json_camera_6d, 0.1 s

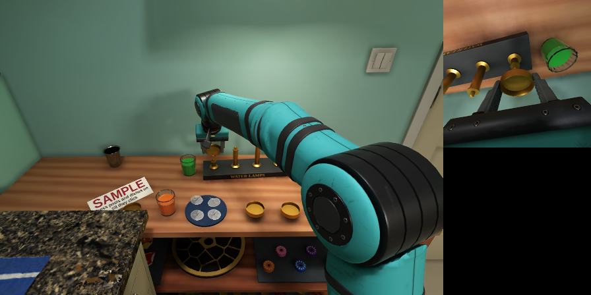R -33 7 942, 0 62 79, -100 5 -4, 58. Base. Camera 609, -2 -85 -53
{"arm": {"position": [-0.033, 0.007, 0.942], "rotation": [0.060, 0.784, -0.618, -0.998, 0.046, -0.038], "gripper": 0.058}, "base": [0.000, 0.000, 0.000]}

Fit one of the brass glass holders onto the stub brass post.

{"arm": {"position": [-0.033, 0.009, 0.942], "rotation": [0.060, 0.784, -0.618, -0.998, 0.046, -0.038], "gripper": 0.044}, "base": [0.000, 0.000, 0.000]}
